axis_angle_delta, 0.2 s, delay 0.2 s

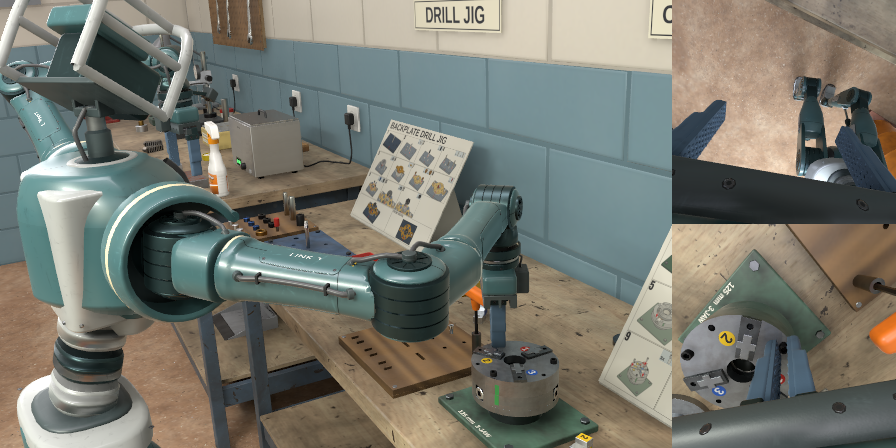R 484 -355 109, 2 0 -100, 65 76 1, 9. L 270 318 312, 0 0 -100, 0 -100 0, 110. Base. Camera -233 -1080 628, 50 81 -31, 84 -54 -7

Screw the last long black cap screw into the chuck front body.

right position: -0.2 0.1 0.0; rotation: 0.01 0.01 -1.00 57.3; gripper: 0.0
left position: 0.0 0.0 0.0
base: 0.0 0.0 0.0
